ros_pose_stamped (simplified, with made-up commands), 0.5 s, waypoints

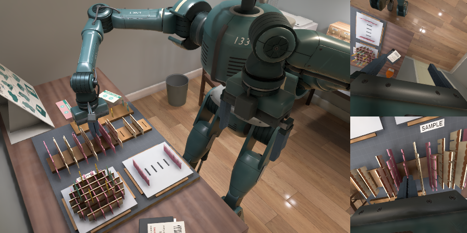R 477 -249 87, 0 0 -100, 99 -16 0, 2. L 395 284 382, 0 0 -100, 0 100 0, 110. Base. Camera 778 477 771, -53 -56 -64, -73 69 0
right_pose: {position: {x: 0.4770, y: -0.2492, z: 0.0867}, orientation: {x: 0.762, y: 0.648, z: -0.001, w: 0.001}}
right_gripper: {position: 0.0019}
left_pose: {position: {x: 0.3951, y: 0.2836, z: 0.3825}, orientation: {x: -0.001, y: 1.000, z: 0.000, w: 0.000}}
left_gripper: {position: 0.1100}
base: {forward: 0.0000, left: 0.0000, turn_left: 0.000}

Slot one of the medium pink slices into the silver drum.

right_pose: {position: {x: 0.4713, y: -0.2381, z: 0.1563}, orientation: {x: 0.762, y: 0.647, z: 0.000, w: 0.001}}
right_gripper: {position: 0.0000}
base: {forward: -0.0001, left: 0.0000, turn_left: 0.000}
